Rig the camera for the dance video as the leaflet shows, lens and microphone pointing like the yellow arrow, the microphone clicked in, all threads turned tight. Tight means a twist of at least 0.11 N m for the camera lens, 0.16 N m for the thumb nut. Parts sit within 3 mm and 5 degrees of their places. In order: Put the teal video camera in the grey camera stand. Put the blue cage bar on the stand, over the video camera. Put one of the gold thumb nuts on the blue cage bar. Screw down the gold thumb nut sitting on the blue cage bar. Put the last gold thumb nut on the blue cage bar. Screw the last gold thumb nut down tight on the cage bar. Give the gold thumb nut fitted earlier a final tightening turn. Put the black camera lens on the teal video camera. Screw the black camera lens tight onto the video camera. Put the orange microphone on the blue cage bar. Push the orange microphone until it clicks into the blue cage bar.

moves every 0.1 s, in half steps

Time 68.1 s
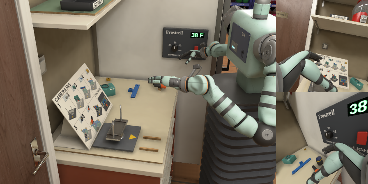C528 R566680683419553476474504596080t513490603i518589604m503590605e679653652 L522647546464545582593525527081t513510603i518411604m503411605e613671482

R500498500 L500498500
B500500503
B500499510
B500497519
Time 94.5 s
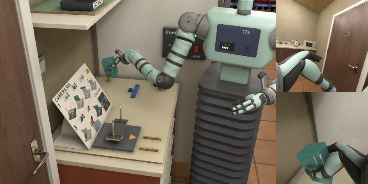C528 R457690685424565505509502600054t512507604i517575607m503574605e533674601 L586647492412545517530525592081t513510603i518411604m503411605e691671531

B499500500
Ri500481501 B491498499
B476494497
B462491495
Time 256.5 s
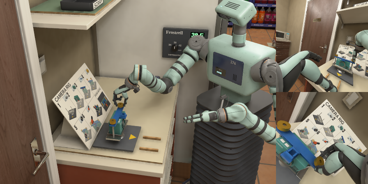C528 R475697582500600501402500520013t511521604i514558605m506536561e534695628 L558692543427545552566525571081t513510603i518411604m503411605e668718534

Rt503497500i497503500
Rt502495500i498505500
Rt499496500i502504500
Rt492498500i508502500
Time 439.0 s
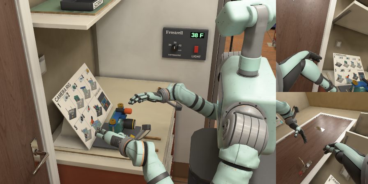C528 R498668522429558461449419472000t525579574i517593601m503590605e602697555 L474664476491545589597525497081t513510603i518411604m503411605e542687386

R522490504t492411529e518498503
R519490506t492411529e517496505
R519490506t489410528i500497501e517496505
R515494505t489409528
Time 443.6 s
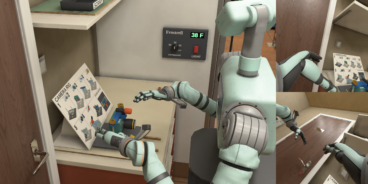C528 R503667524429558461449419472000t526579574i517592601m503590605e607696556 L474664476491545589597525497081t513510603i518411604m503411605e542687386

Rt489410528
Rt489409528
Rt490410528
Rt494412529
Rt490409528
Rt493412529
Rt493412529
Rt489409528
Rt491411529
Rt491411529
Rt492411529
Rt492411529
Rt489410528
Rt489409528
Rt489409528
Rt489410528
Rt489409528
Rt490409528
Rt494412529
Rt490409528
Rt493412529
Rt493412529
Rt489409528
Rt491411529
Rt491411529
Rt492411529
Rt492411529
Rt489410528i500497502
Rt489409528
Rt489409528
Rt489410528
Rt489409528i500496501
Rt490410528
Rt494412529
Rt490410528
Rt493412529
Rt519436529i502505497m500507499
Rt533464519i503515492
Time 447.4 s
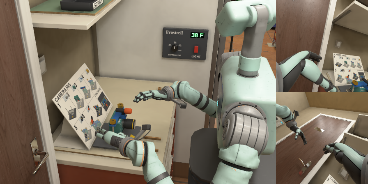C528 R503667524429558461449419472000t525579574i517593600m503591605e607696556 L474664476491545589597525497081t513510603i518411604m503411605e542687386

Rt528491505i503513493
Rt509506496
Rt507502497i501504498
Rt512485506
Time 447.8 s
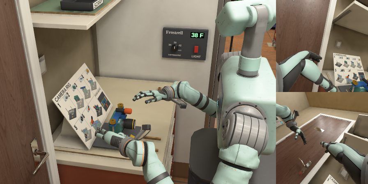C528 R503667524429558461449419472008t542581575i520606593m503597604e607696556 L474664476491545589597525497081t513510603i518411604m503411605e542687386

Rt514485508
Rt510485509i500502500
Rt507483508
Rt504481509i500502499
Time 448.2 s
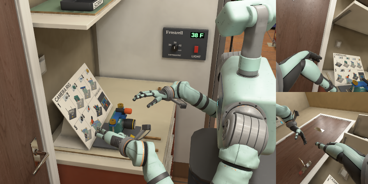C528 R503667524429558461449419472027t556563584i520609593m503597604e607696556 L474664476491545589597525497081t513510603i518411604m503411605e542687386

Rt501482510i500502499
Rt500481509
Rt500480507i500502499
Rt496481507
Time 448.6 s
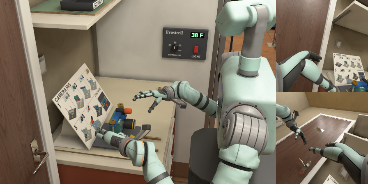C528 R503667524429558461449419472051t557541595i520611591m503597604e607696556 L474664476491545589597525497081t513510603i518411604m503411605e542687386

Rt494479507
Rt492479505
Rt492479504
Rt490482503
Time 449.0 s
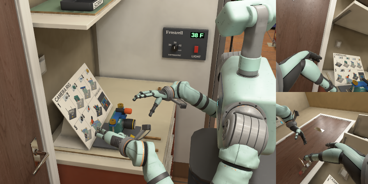C528 R503667524429558461449419472075t550517602i520612591m503597604e607696556 L474664476491545589597525497081t513510603i518411604m503411605e542687386

Rt492484502
Rt488482500
Rt486481499
Rt485485499
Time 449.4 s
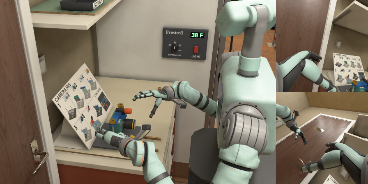C528 R503667524429558461449419472080t537497603i520612591m503597604e607696556 L474664476491545589597525497081t513510603i518411604m503411605e542687386

Rt485492500
Rt485497500
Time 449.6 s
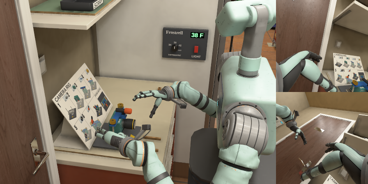C528 R503667524429558461449419472080t528489603i520612591m503597604e607696556 L474664476491545589597525497081t513510603i518411604m503411605e542687386

done
